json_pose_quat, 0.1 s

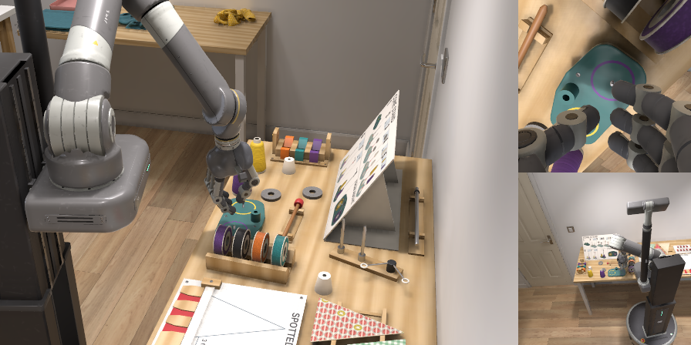R 347 251 114, 6 16 -98, -94 -32 -12, 10, tips 0 -17 176, 30 16 178, 0 16 178, -30 16 178. Base. Camera 417 -1145 1010, 0 86 -51, 100 1 1
{"arm": {"position": [0.347, 0.251, 0.114], "rotation": [0.086, -0.814, 0.575, 0.021], "gripper": 0.010, "thumb": [0.000, -0.017, 0.176], "index": [0.030, 0.016, 0.178], "middle": [0.000, 0.016, 0.178], "ring": [-0.030, 0.016, 0.178]}, "base": [0.000, 0.000, 0.000]}

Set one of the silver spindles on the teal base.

{"arm": {"position": [0.347, 0.252, 0.114], "rotation": [0.086, -0.815, 0.573, 0.021], "gripper": 0.014, "thumb": [0.000, -0.020, 0.176], "index": [0.030, 0.017, 0.178], "middle": [0.000, 0.017, 0.177], "ring": [-0.030, 0.017, 0.178]}}
